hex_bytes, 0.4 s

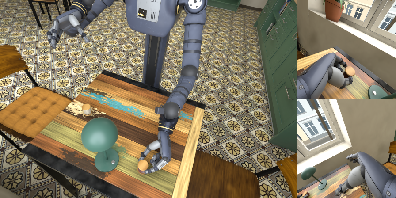R -268 321 568, 35 54 -76, -89 -6 -46, 96, tips 15 -12 123, 21 106 124, 4 106 125, -13 107 122, -28 104 102. L 37 580 210, -71 55 -44, -52 0 86, 17, tips 15 -23 125, 16 -66 126, 6 -43 74, -10 -41 66, -22 -39 59. Camera 1374, 6 74 67, 100 -9 0

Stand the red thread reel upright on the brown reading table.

8008008008008008000008008008008008008008008008008008008008008008008A482C784800800800FC78007A17E87FF8617E78017FF7CB8018017CA80A8017DA
